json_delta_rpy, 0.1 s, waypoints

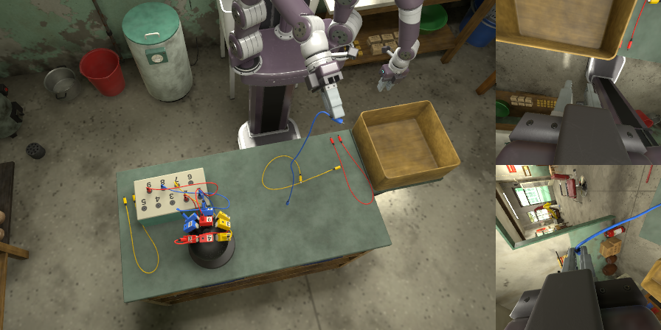R 548 -51 692, 90 15 -41, -41 -8 -91, 11. L 209 373 250, 0 -2 -100, -1 -100 2, 26. Base. Camera 974 -369 1446, -40 9 -91, 20 98 1

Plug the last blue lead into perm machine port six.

{"right": {"position": {"x": 0.0, "y": 0.1, "z": 0.1}, "grip": 0.00}, "left": {"position": {"x": -0.2, "y": -0.3, "z": 0.2}}, "base": {"forward": 0.0, "left": 0.1, "turn_left": 0.0}}
